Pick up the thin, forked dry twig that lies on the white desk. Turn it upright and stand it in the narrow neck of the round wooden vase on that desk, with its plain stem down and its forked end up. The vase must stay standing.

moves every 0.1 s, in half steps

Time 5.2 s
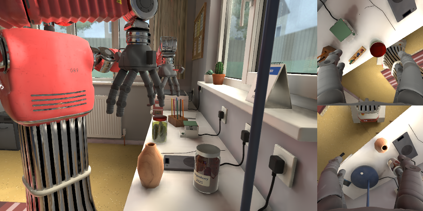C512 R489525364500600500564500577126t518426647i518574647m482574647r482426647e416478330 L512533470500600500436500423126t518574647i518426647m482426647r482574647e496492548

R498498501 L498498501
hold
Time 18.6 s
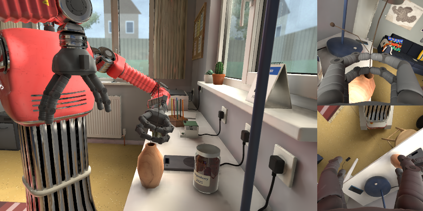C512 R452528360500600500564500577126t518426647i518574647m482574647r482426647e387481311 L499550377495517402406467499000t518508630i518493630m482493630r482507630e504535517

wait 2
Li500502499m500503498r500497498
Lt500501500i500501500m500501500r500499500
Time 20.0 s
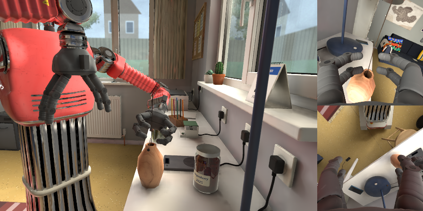C512 R452528360500600500564500577126t518426647i518574647m482574647r482426647e387481311 L499550377495517402406467499035t518526632i518475631m482475631r482525631e504535517

Lt500505499
hold
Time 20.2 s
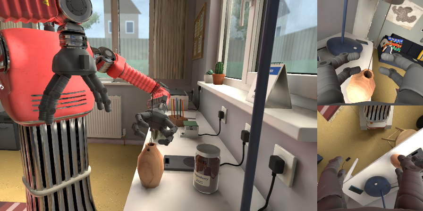C512 R452528360500600500564500577126t518426647i518574647m482574647r482426647e387481311 L499550377495517402406467499045t518531631i518470631m482470631r482530631e504535517

L499496506t500504503i500495503m500495503r500505503
L499496516t500507508i500493508m500493508r500507508
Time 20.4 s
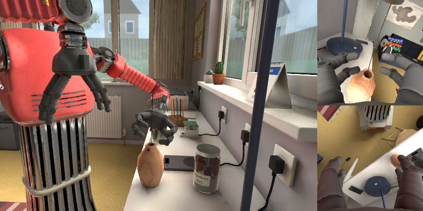C512 R452528360500600500564500577126t518426647i518574647m482574647r482426647e387481311 L499550377495517402406467499047t518532631i518469631m482469631r482531631e504534517

L499496527t500509512i500491512m500490513r500509512
L498494536t500509512i500490512m500489513r500510512
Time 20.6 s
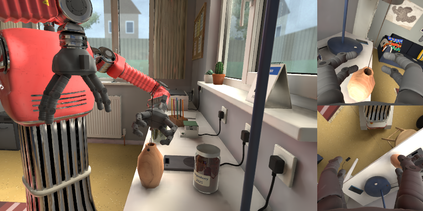C512 R452528360500600500564500577126t518426647i518574647m482574647r482426647e387481311 L499550380495517402406467499059t518538638i518462638m482462638r482538638e503533520

L495492545t500507508i500492509r500508509
L493490553m500496504
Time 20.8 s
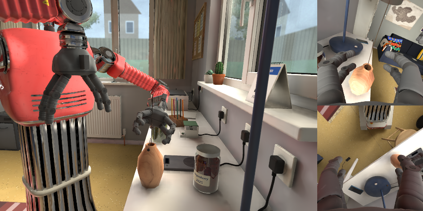C512 R452528360500600500564500577126t518426647i518574647m482574647r482426647e387481311 L499550384495517402406467499071t518543645i518456645m482455645r482544645e502531524

L487484555t500501501
L483480556
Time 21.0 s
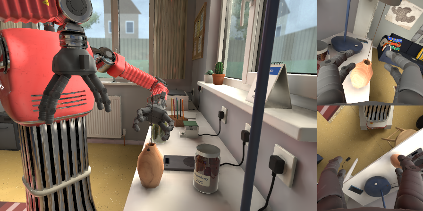C512 R452528360500600500564500577126t518426647i518574647m482574647r482426647e387481311 L498548390495517402406467499074t518544647i518454647m482454647r482546647e501528530

L481480550t500501500
L481482540
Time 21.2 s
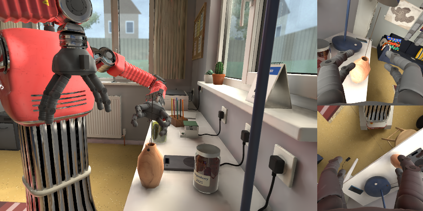C512 R452528360500600500564500577126t518426647i518574647m482574647r482426647e387481311 L496546396495517402406467499074t518544646i518454647m482454647r482546647e499525535

L483484531
L485486525
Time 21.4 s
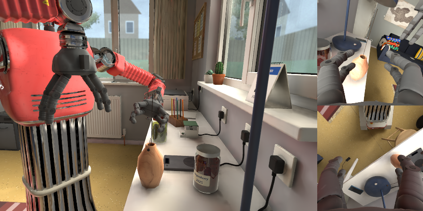C512 R452528360500600500564500577126t518426647i518574647m482574647r482426647e387481311 L494545399495517402406467499075t518545647i518454647m482454647r482546647e497523538

L490488514
hold
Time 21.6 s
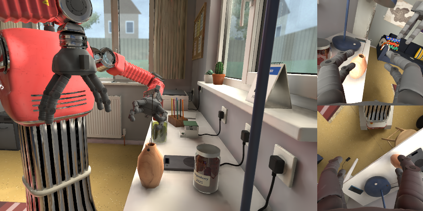C512 R452528360500600500564500577126t518426647i518574647m482574647r482426647e387481311 L493544401495517402406467499075t518545647i518454647m482454647r482546647e496522540

L498498501
hold
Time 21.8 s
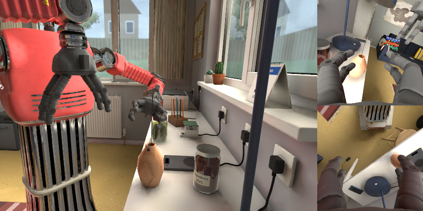C512 R452528360500600500564500577126t518426647i518574647m482574647r482426647e387481311 L493544401495517402406467499075t518545647i518454647m482454647r482546647e496522540

hold
hold
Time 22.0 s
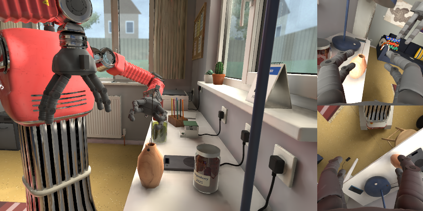C512 R452528360500600500564500577126t518426647i518574647m482574647r482426647e387481311 L493544401495517402406467499075t518545647i518454647m482454647r482546647e496522540

hold
hold
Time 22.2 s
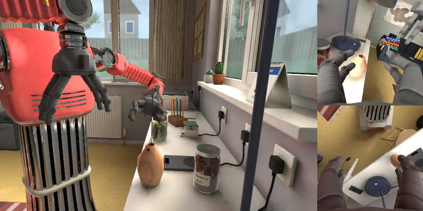C512 R452528360500600500564500577126t518426647i518574647m482574647r482426647e387481311 L493544401495517402406467499075t518545647i518454647m482454647r482546647e496522540

hold
hold
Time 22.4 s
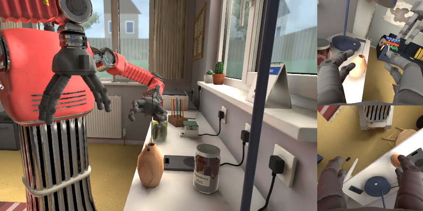C512 R452528360500600500564500577126t518426647i518574647m482574647r482426647e387481311 L493544401495517402406467499075t518545647i518454647m482454647r482546647e496522540

done
